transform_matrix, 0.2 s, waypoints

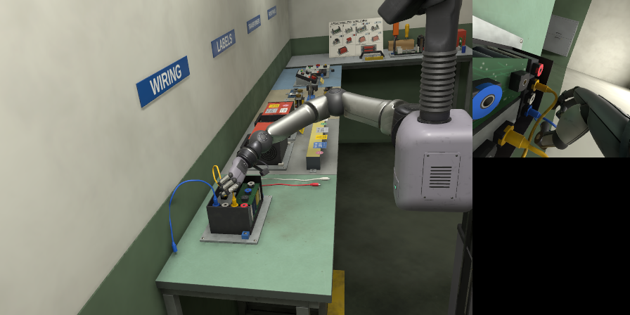R 597 -27 974, 79 28 -55, -27 96 9, 17, tips 14 18 90, 14 58 92, 5 37 62, -9 34 55. Base. Camera 236 927 1523, 27 -87 -40, -96 -24 -12
matrix: -0.554 -0.271 0.787 0.597 -0.076 0.958 0.277 -0.027 -0.829 0.093 -0.551 0.974; gripper: 0.017; thumb: 0.014 0.018 0.090; index: 0.014 0.058 0.092; middle: 0.005 0.037 0.062; ring: -0.009 0.034 0.055
base: 0.000 0.000 0.000

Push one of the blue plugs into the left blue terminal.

matrix: -0.532 -0.203 0.822 0.577 0.075 0.956 0.284 -0.008 -0.844 0.213 -0.493 1.010; gripper: 0.015; thumb: 0.014 0.020 0.090; index: 0.014 0.057 0.091; ring: -0.009 0.033 0.055
